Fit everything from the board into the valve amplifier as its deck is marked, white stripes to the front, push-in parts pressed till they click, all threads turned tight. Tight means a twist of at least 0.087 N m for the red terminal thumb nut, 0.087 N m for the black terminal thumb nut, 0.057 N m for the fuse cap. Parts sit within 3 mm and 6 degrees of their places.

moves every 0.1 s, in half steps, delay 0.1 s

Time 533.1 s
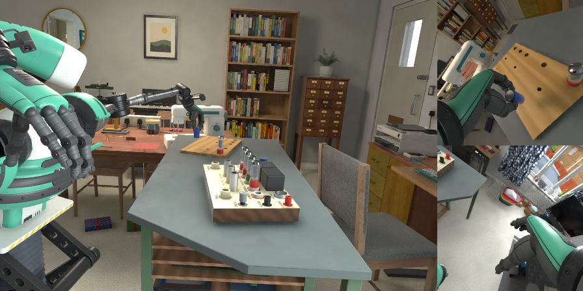C514 R441536361500600500599500485096t515488623i521606624m504606625r487607622l472604602e366544326 L475576653500600500448500414022t516472624i523434625m506435625r490459557l478459552e398544581

L543462406499514502500t502472489r499499499l500499499
L543470402499514502500
L545476400498514499500
L545480400498514499500
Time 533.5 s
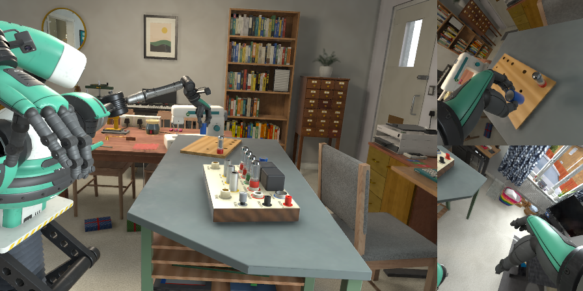C514 R441536361500600500599500485096t515488623i521606624m504606625r487607622l472604602e366544326 L485568633500600501441501420022t516472624i523434625m506435625r490458556l478458551e395543581

L546482401499516502500
L547484399499516502500
L547486399497514501500
L545484400498514499500
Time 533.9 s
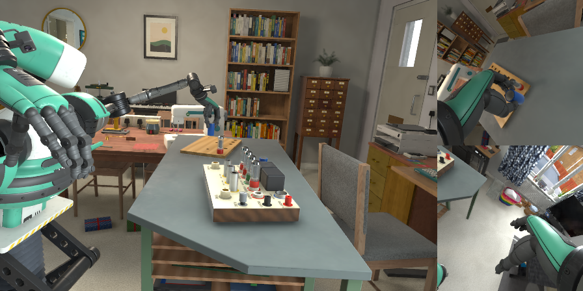C514 R441536361500600500599500485096t515488623i521606624m504606625r487607622l472604602e366544326 L495564612500600501432500427022t516472624i523434625m506435625r489458556l478458551e398543580

L545482400500514500500
L545484400499514502500
L546484401497514501500
L546484401500516500500
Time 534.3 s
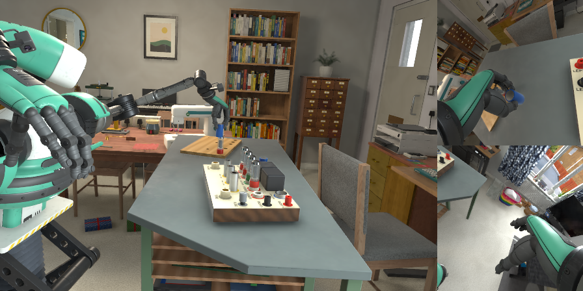C514 R441536361500600500599500485096t515488623i521606624m504606625r487607622l472604602e366544326 L504561590499600500425500434022t516472624i523434625m506435625r489458556l478458551e406545579

L546484401500516500500
L545482403500514500500
L545482400500514500500
L545484400500514500500
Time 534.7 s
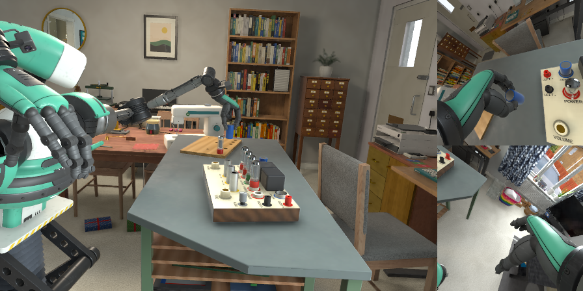C514 R441536361500600500599500485096t515488623i521606624m504606625r487607622l472604602e366544326 L515557569500600501418500443022t516472624i523434625m506435625r489458556l478458551e420548575

L546482401498514499500e569500461
L546482401498514499500e563494460
L543484402500514500500
L543482402500514500500
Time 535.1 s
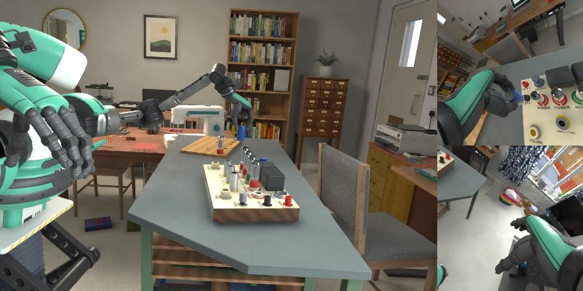C514 R441536361500600500599500485096t515488623i521606624m504606625r487607622l472604602e367544326 L525554548500600500413500451022t516472624i523434625m506435625r489458556l478458551e434548567

L546482401500514500500
L546484401500514500500
L545484400498514499500t501472489r500499500
L545486400498514499500
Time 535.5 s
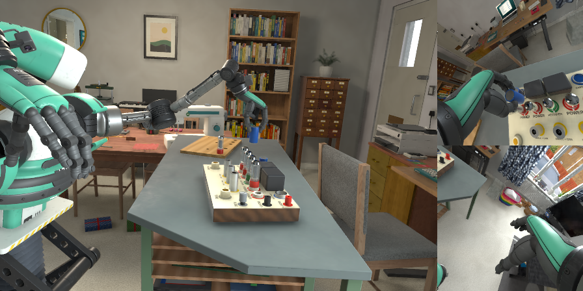C514 R441536361500600500599500485096t515488623i521606624m504606625r487607622l472604602e367544326 L534550526499600500408499461022t516472624i523434625m506435625r489458556l478458551e448547554

L546490401501516498500
L545500400501516498500
L543512402498514499500
L542532408498512499500e524496439
